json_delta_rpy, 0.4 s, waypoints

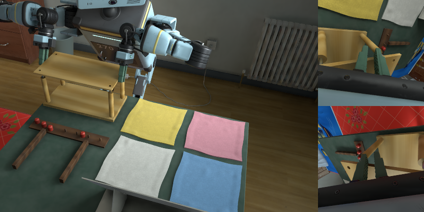R 454 -207 200, 48 2 -88, -88 -4 -48, 15. L 438 172 197, 47 1 -88, 88 2 47, 15. Base. Camera 1453 595 981, -74 -18 -65, -29 96 7

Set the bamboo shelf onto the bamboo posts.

{"right": {"position": {"x": -17.4, "y": 8.1, "z": -7.1}, "rotation": {"roll": 1.2, "pitch": 0.1, "yaw": 0.8}}, "left": {"position": {"x": -18.0, "y": -9.6, "z": -6.9}, "rotation": {"roll": -1.4, "pitch": 0.3, "yaw": -1.5}}, "base": {"forward": 0.2, "left": 0.2, "turn_left": 0.0}}
